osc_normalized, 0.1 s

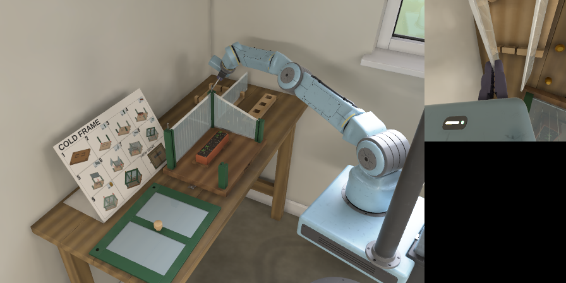R 869 -236 166, 56 -18 -81, -81 -33 -49, 3. Base. Camera -173 989 1018, 53 -59 -60, -75 -66 -1

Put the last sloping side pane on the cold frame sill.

[-0.027, 0.011, 0.157, -0.010, 0.001, -0.004, 1.00, 0.000, 0.000, 0.000]
